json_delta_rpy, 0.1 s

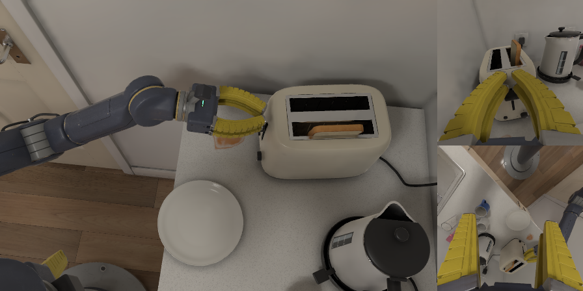R 339 -137 430, 0 0 -100, 0 100 0, 110. L 772 27 196, 76 -64 -12, -64 -77 0, 8. Camera 492 -231 988, 20 30 -93, 83 -56 -1

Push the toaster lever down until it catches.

{"left": {"position": {"x": 0.0, "y": -0.3, "z": -3.9}, "grip": 0.08}}
